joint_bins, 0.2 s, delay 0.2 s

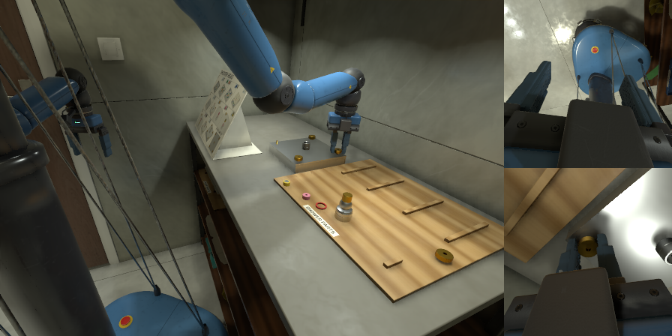R joints 33 33 63 0 -97 137, 544 -511 53, 0 0 -100, -18 98 0, 26. L joints 15 -30 135 0 -105 -1, 242 260 46, 0 0 -100, 25 -97 0, 94. Torso joints 743. Base. Camera -293 -485 377, 84 29 -46, 33 -94 1

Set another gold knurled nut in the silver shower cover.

128 128 129 128 128 137 111 128 128 128 128 128 128 255 128 128 128 128
